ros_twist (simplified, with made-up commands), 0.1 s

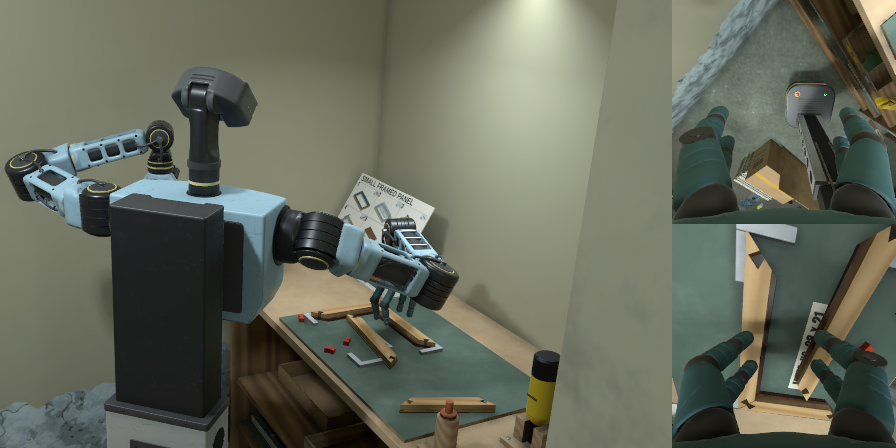R 495 -326 72, 0 -1 -100, -82 58 -1, 63, tips 18 -39 131, 19 39 131, -19 39 131, -19 -39 131. L 333 240 280, 0 0 -100, 0 -100 0, 112, tips 19 66 131, 19 -66 131, -19 -66 131, -19 66 131. Base. Camera -1313 -617 886, 92 23 -30, 26 -96 6

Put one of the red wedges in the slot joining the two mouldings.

right_twist: {linear: {x: -0.153, y: 0.200, z: 0.000}, angular: {x: -0.01, y: 0.03, z: 1.11}}
right_gripper: {position: 0.062}
right_thumb: {thumb_x: 0.000, thumb_y: 0.000, thumb_z: 0.000}
right_index: {index_x: 0.000, index_y: 0.000, index_z: 0.000}
right_middle: {middle_x: 0.000, middle_y: 0.000, middle_z: 0.000}
right_ring: {ring_x: 0.000, ring_y: 0.000, ring_z: 0.000}
left_twist: {linear: {x: 0.000, y: 0.000, z: 0.000}, angular: {x: 0.00, y: 0.00, z: 0.00}}
left_gripper: {position: 0.112}
left_thumb: {thumb_x: 0.000, thumb_y: 0.000, thumb_z: 0.000}
left_index: {index_x: 0.000, index_y: 0.000, index_z: 0.000}
left_middle: {middle_x: 0.000, middle_y: 0.000, middle_z: 0.000}
left_ring: {ring_x: 0.000, ring_y: 0.000, ring_z: 0.000}
cmd_vel: {linear: {x: 0.000, y: 0.000}, angular: {z: 0.00}}
